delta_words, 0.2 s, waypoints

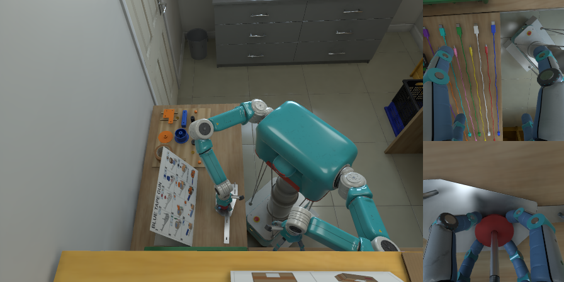R -9 1456 559, 0 100 1, -78 1 -63, 48, tips 0 -30 123, 31 0 124, 0 31 123, -29 0 123. L 239 1171 309, 0 100 0, -66 0 75, 126, tips 0 73 123, 73 0 123, 0 -73 123, -73 0 123. Camera 1476, -4 83 55, 100 5 0

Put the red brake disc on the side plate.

R up 4 tipaway 0 open 10t500493500i507500499m500507500r492500500 L up 1 tipaway 0
